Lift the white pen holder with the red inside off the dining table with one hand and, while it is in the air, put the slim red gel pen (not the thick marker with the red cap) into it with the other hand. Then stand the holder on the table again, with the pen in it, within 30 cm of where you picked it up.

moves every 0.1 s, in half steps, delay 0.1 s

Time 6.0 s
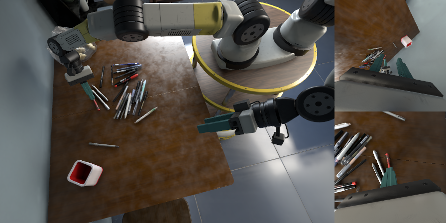C567 R400687346514589456415488448000e469590363 L522625290422563504447439442046e626531337

hold
hold
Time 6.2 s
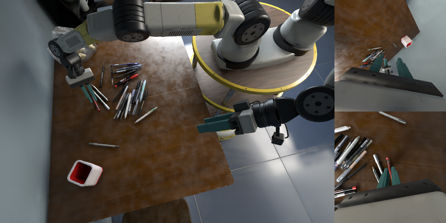C567 R400687345514589456415488448019e469589362 L522625290422563504447439442046e626530337

hold
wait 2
R499508502
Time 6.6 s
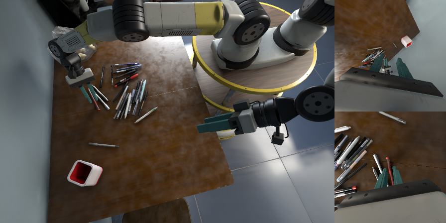C567 R400687345514589456415488448019e469589362 L522625290422563504447439442046e626530337

R496516503497500501500
R495518504
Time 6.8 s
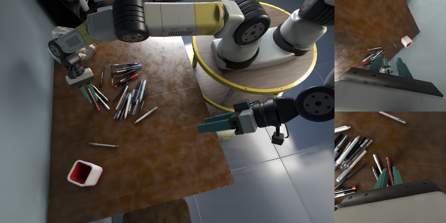C567 R400688345515589456415488448019e469591363 L522625290422563504447439442046e626530337

R496512507
R495506513
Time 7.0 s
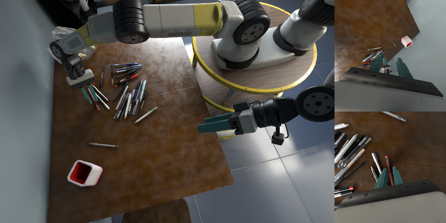C567 R399690345514588455415488448019e468593364 L522625290422563504447439442046e626530337

R490500522
R485498531
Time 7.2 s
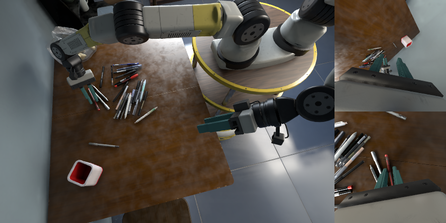C567 R398691347514588455415488448019e468595366 L522625290422563504447439442046e626530337

R483500534
R485500531500500500500
